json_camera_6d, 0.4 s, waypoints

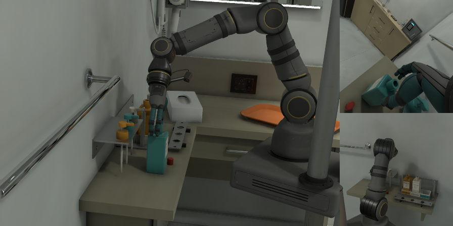R -32 39 1342, -5 95 30, -15 29 -95, 60, tips 13 3 104, 18 76 105, 3 76 105. Base. Camera 571, 5 -95 -30
{"arm": {"position": [-0.032, 0.039, 1.342], "rotation": [0.987, 0.096, -0.126, -0.149, 0.290, -0.945], "gripper": 0.060, "thumb": [0.013, 0.003, 0.104], "index": [0.018, 0.076, 0.105], "middle": [0.003, 0.076, 0.105]}, "base": [0.000, 0.000, 0.000]}

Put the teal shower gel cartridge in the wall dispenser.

{"arm": {"position": [-0.033, 0.059, 1.348], "rotation": [0.987, 0.097, -0.127, -0.150, 0.290, -0.945], "gripper": 0.045, "thumb": [0.013, 0.012, 0.104], "index": [0.018, 0.068, 0.105], "middle": [0.003, 0.068, 0.105]}, "base": [0.000, 0.000, 0.000]}
